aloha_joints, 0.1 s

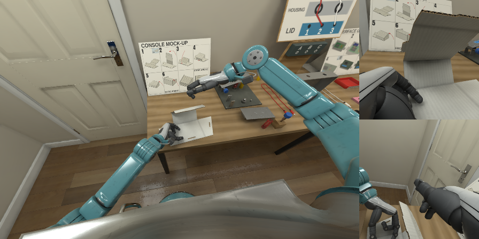R joints 56 49 -43 102 98 -71 -9, 456 -154 1020, -27 30 -92, 57 81 10, 0, tips 64 96 80, 23 80 105, 5 84 111. L joints 15 11 -46 104 3 -45 74, 432 -64 837, 7 -73 -68, -100 -10 1, 23, tips 15 -20 125, 15 -73 126, 6 -43 74. Torso joints 327. Base. Head -10 54. Camera 132 -12 1373, 58 -10 -81, -17 -99 0
[0.253, 0.196, -0.796, 1.812, 0.054, -0.790, 1.289, 0.24, 0.015, -0.020, 0.125, 0.015, -0.073, 0.126, 0.006, -0.043, 0.074, 0.984, 0.848, -0.750, 1.785, 1.708, -1.246, -0.154, 0.00, 0.064, 0.096, 0.080, 0.023, 0.080, 0.105, 0.005, 0.084, 0.111, 0.327, 0.000, 0.000, 0.000, -0.173, 0.942]

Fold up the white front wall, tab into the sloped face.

[0.255, 0.191, -0.801, 1.790, 0.050, -0.796, 1.286, 0.28, 0.012, -0.019, 0.124, 0.013, -0.078, 0.126, 0.006, -0.043, 0.074, 0.986, 0.846, -0.750, 1.782, 1.705, -1.246, -0.157, 0.00, 0.064, 0.096, 0.079, 0.023, 0.080, 0.105, 0.005, 0.084, 0.111, 0.326, 0.000, 0.000, 0.000, -0.172, 0.942]
